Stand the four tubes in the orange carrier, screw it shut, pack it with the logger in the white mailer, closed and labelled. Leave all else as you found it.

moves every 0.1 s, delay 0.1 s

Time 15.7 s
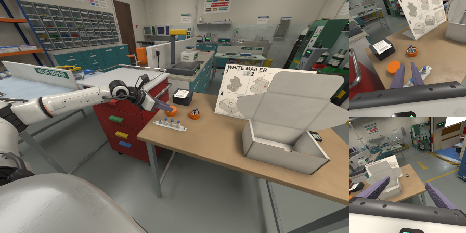C536 R625525242545538581571539442128e609561146 L495584381567558546554503416023e390546308 E535536

L490524490e496484493
L496522497
L499518499
L501510500
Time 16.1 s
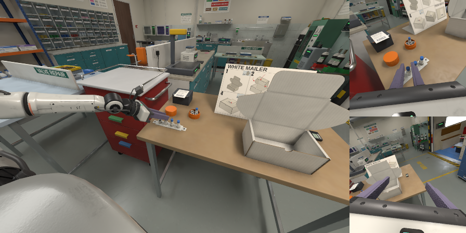C536 R625525242545538581571539442128e609560146 L491593377568557546556500417023e386533304 E535536

hold
hold
L499500501
hold
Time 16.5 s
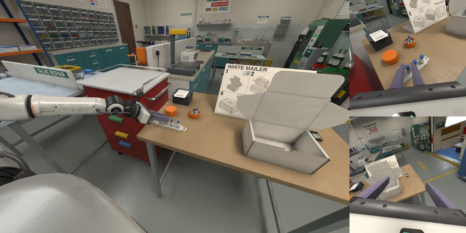C536 R625525242545538581571539442128e609560146 L491595377568557546556500417023e387535304 E535536

hold
L500500500500500500487
hold
hold
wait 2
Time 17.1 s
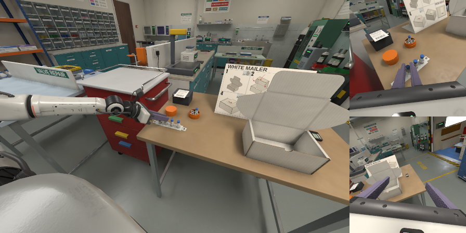C536 R625525242545538581571539442128e609560146 L491595377568557546556500417014e387535304 E535536

hold
L500496500
L500486500
L501476500
L503469501
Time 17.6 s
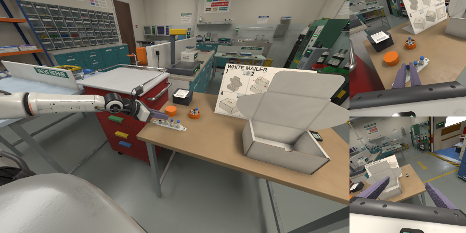C536 R625525242545538581571539442128e609560146 L491591377568557546556500417014e386534304 E535536

L510469506
L523479515499499500500
L534490523500498500500e528571529
L541498529e546566534
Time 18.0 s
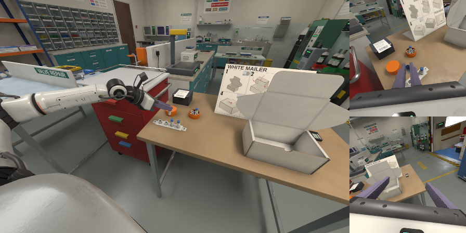C536 R625525242545538581571539442128e609560146 L498581381567558546557499418014e389542307 E535536

L547501530501498500500e556550534
L550504530500498500500
L549503530500498500500
L542504526501498500500
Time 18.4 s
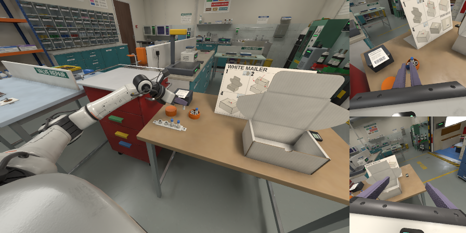C536 R625525242545538581571539442128e609561146 L519581394566558547558499419014e411565321 E535536

L533504520
L519503512
L507501506
hold
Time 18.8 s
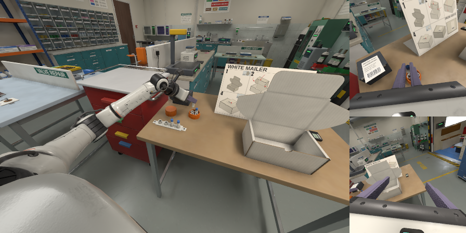C536 R625525242545538581571539442128e609561146 L531582401566557549560500420014e429569327 E535536

hold
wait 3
L499501500
hold
hold
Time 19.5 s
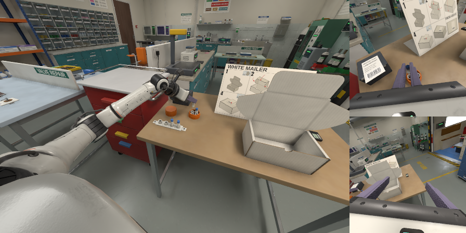C536 R625525242545538581571539442128e609561146 L531582401566557549560500420014e429569327 E535536

hold
L499509500
L498517499
L498519499
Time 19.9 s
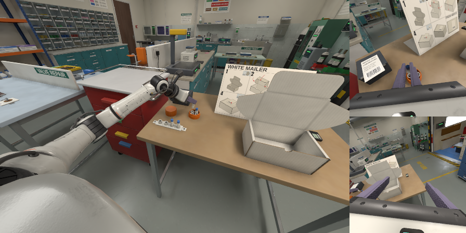C536 R625525242545538581571539442128e609561146 L530585401566557549560500420014e429569326 E535536

L500516500
L500515500
L500513500
L500511500
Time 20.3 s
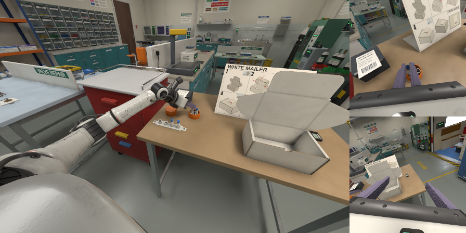C536 R625525242545538581571539442128e609561146 L530592401566557549560500420014e427572325 E535536

L500509500
L500505500
L500502500
hold
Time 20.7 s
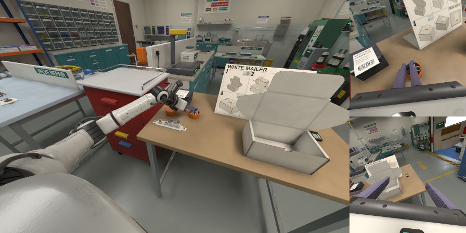C536 R625525242545538581571539442128e609561146 L530595401566557549560500420014e427573324 E535536

hold
L500500500500500500510
L500499500500500500509
hold
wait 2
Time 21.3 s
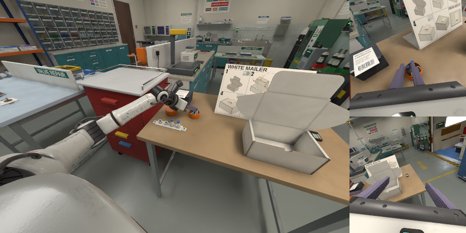C536 R625525242545538581571539442128e609561146 L530595401566557549560500420024e427573324 E535536

hold
L500499500
L500496500
L498489498
L495478495
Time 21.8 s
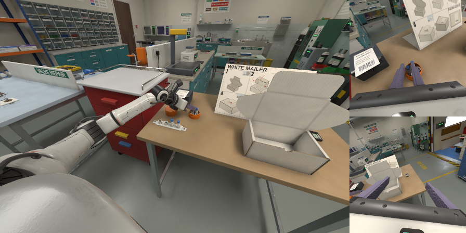C536 R625525242545538581571539442128e609561146 L530594401566557549560500420023e427573324 E535536

L485477487500499500500
L471487475499497500500
L462497466499497500500
L460500464500497500500
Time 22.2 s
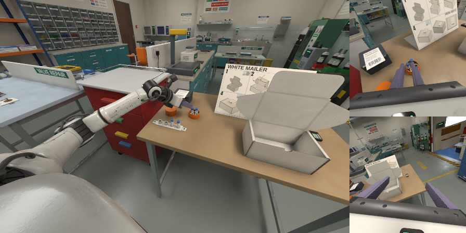C536 R625525242545538581571539442128e609561146 L521586393564557551562500422023e419570323 E535536

L460501464500497500500
L460501464500497500500
L467505469
L479513479499499500500
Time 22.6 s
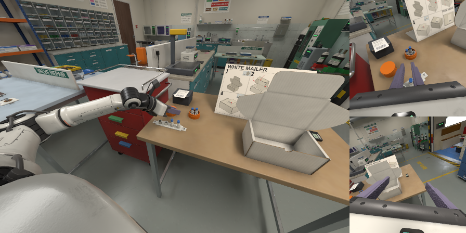C536 R625525242545538581571539442128e609561146 L504586378562557555566501425023e396558312 E535536

L489519489
L496521496
L499516499
L500508500
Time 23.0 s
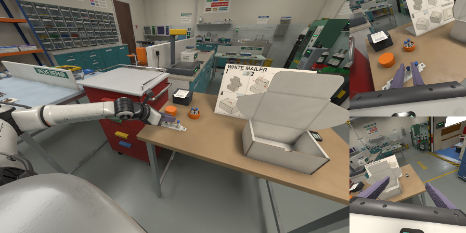C536 R625525242545538581571539442128e609561146 L499594374561557554566500425023e389547307 E535536

L500503499
hold
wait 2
L500500501500500500487
hold
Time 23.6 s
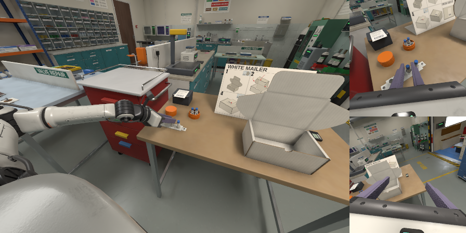C536 R625525242545538581571539442128e609561146 L499595374561557554566500425023e389548307 E535536

L500500500
hold
hold
hold
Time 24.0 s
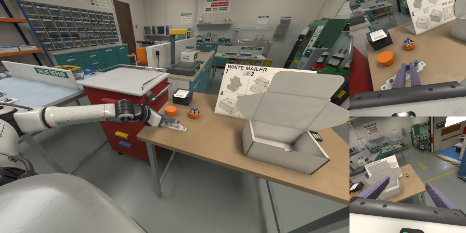C536 R625525242545538581571539442128e609561146 L499595374561557554566500425014e389548307 E535536

L500495500
L500485500
L501475500
L502469501
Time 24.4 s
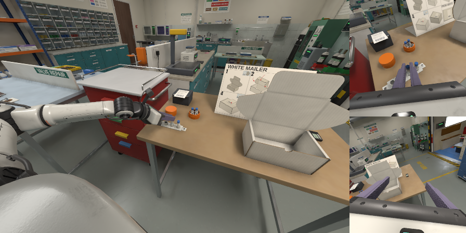C536 R625525242545538581571539442128e609561146 L499591374561557554566500425014e389547307 E535536

L510472507e510515509
L525480516e528543521
L539490523e548555530
L545498526500499500500e557546530
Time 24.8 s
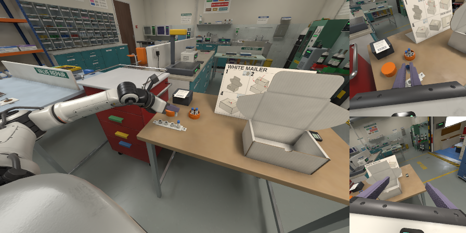C536 R625525242545538581571539442128e609561146 L507581378562558554566499425014e395554312 E535536

L547502527e557531526
L547503528e554517523
L543504526501499500500e549509518
L536503522
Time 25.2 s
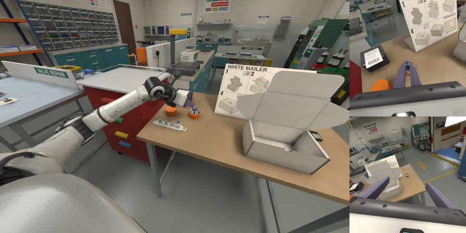C536 R625525242545538581571539442128e609560146 L527581390561558554566500425014e420569323 E535536

L524503515
L511502508
hold
hold
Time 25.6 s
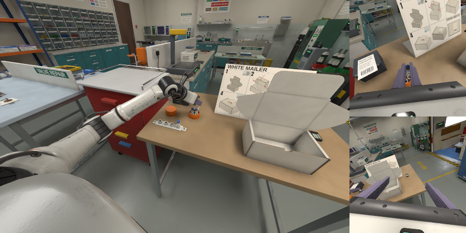C536 R625525242545538581571539442128e609561146 L537582395561558555567500426014e433570327 E535536

L500501501
hold
L500500500
L499504499
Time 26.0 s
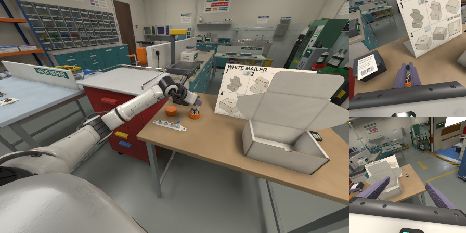C536 R625525242545538581571539442128e609561146 L537582395561558555567500426014e433570327 E535536

L498513499
L498519499
L498518499
L499515499
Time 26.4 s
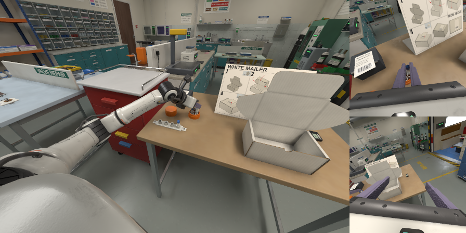C536 R625525242545538581571539442128e609561146 L536588394561557555567500426014e431572326 E535536

L499514500
L500513500
L500511500
L500507500
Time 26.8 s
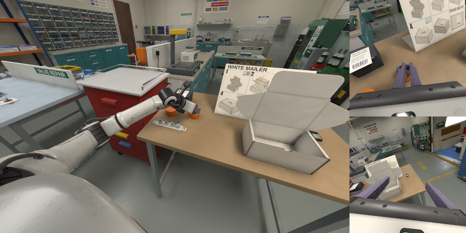C536 R625525242545538581571539442128e609561146 L536594394561558555567500426014e430575324 E535536

hold
hold
hold
L500500500500500500510
L500500500500500500509
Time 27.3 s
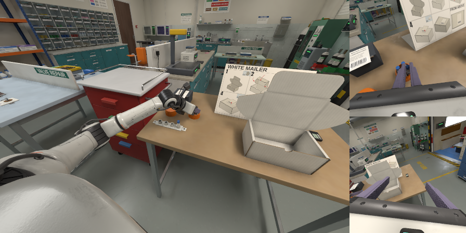C536 R625525242545538581571539442128e609561146 L536595394561558555567500426014e430575324 E535536

hold
hold
L500497500
L500493500
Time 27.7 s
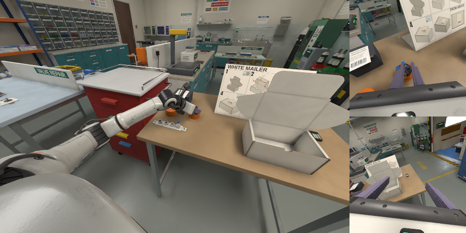C536 R625525242545538581571539442128e609561146 L536595394561558555567500426023e430575324 E535536

L496486496
L489478490
L477479481
L465489470
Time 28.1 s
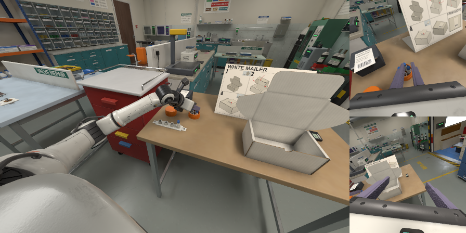C536 R625525242545538581571539442128e609561146 L532588391561557555567500426023e428573324 E535536

L457499463
L455501461500501500500
L462505465
L472512474
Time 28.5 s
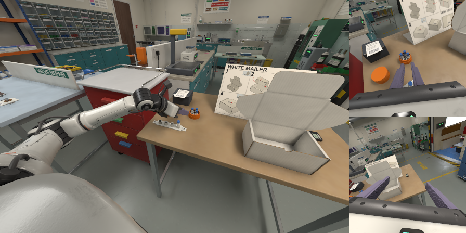C536 R625525242545538581571539442128e609561146 L514586376561557555567500426023e406566317 E535536

L483518485499501500500
L493521493e489490493
L498517498
L500510500
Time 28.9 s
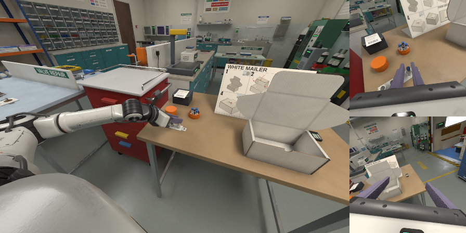C536 R625525242545538581571539442128e609561146 L508594370562557554566500425023e395558311 E535536

hold
hold
hold
L500500500500500500487
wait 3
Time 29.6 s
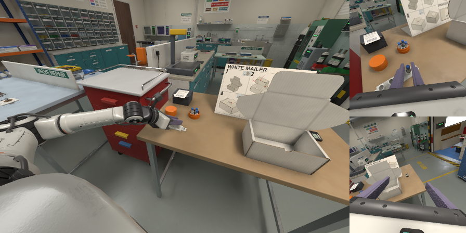C536 R625525242545538581571539442128e609561146 L508595370562557554566500425023e395558310 E535536

hold
hold
L500494500
L500484500
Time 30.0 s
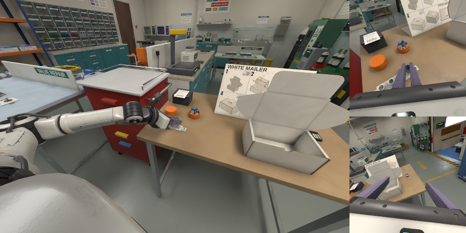C536 R625525242545538581571539442128e609561146 L508595370562557554566500425014e395558310 E535536

L501474501
L502469502
L510472512
L522482526500501500500
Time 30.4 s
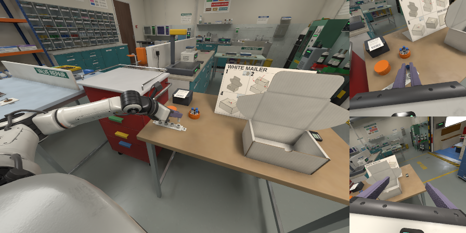C536 R625525242545538581571539442128e609561146 L509584371561557554566500425014e396557312 E535536

L532493537500502500500
L537500541
L535503539501501500500
L529505534
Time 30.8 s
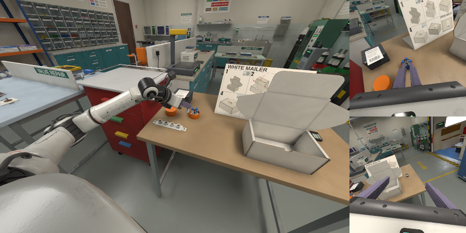C536 R625525242545538581571539442128e609561146 L523581387563558552564499423014e414567321 E535536

L519504524
L509502512
L502500505
hold
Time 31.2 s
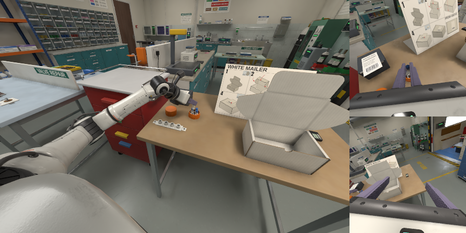C536 R625525242545538581571539442128e609561146 L530582395563558552564500423014e426570325 E535536

hold
hold
L499509500
L498518500
L498520500
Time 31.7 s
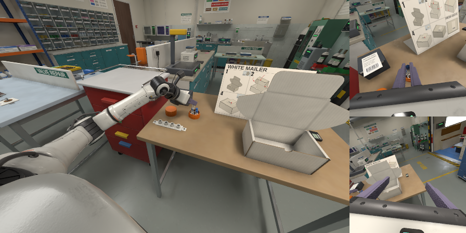C536 R625525242545538581571539442128e609561146 L530584395563557552564500423014e426570325 E535536

L499517500
L500514500
L501513499
L500513500
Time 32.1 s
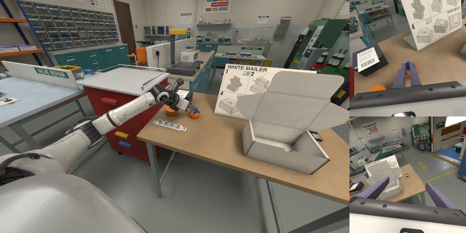C536 R625525242545538581571539442128e609561146 L530591395563557553564500423014e425573323 E535536

L500510500
L500505500
hold
hold
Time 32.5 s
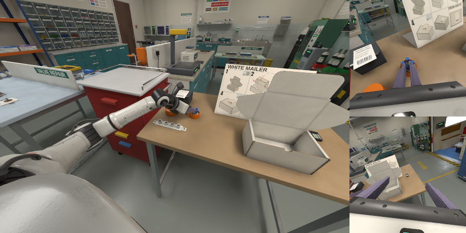C536 R625525242545538581571539442128e609561146 L530595395563557553564500423014e424574322 E535536

hold
L500499500500500500540
L500499500500500500540
L500499500500500500540
L500500500500500500540
L500500500500500500540
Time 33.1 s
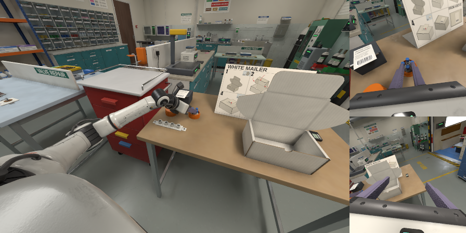C536 R625525242545538581571539442128e609561146 L530595395563557552564500423037e425574323 E535536

L500500500500500500540
L500500500500500500540
hold
hold
